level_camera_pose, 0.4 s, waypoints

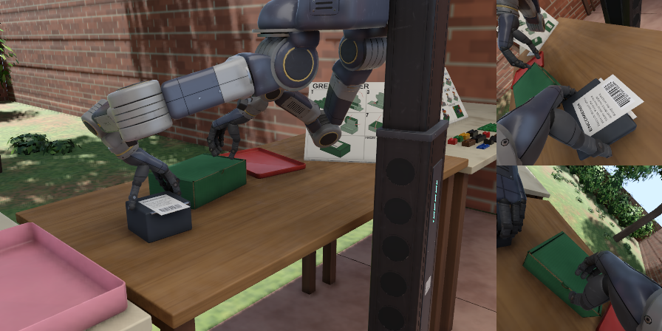R -80 346 1320, -10 99 4, -91 -11 40, 35, tips 15 22 125, 21 72 125, 4 72 125, -12 72 121, -27 74 109. L -243 407 1107, -3 99 -10, -82 -8 -57, 96, tips 39 19 119, 23 -111 121, 4 -109 123, -13 -108 121, -28 -102 104. Base. Camera 1255, -1 28 96, 100 3 0
R480587580490599504409489540035t500500500i500500500m500500500r500500500l500500500 L439602527497599490418492443096t500500500i500500500m500500500r500500500l500500500 B500500500

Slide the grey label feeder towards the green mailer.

R480587580490599504409489540034i500499500m500499500 L439602528498600492418493443096t484479506i498515504m500507501r501504501l500499499
